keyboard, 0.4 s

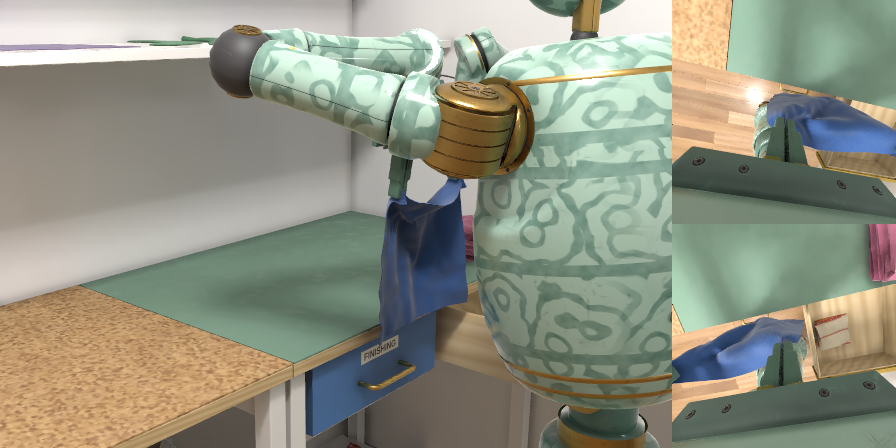R 213 258 1414, -13 99 10, 64 0 77, 2. L 99 261 1276, -12 99 10, 65 0 76, 2. Base. Camera 1312, 0 24 97, 100 0 0

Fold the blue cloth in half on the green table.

R> d1 f41 s1 L> d1 f41 s1 z2
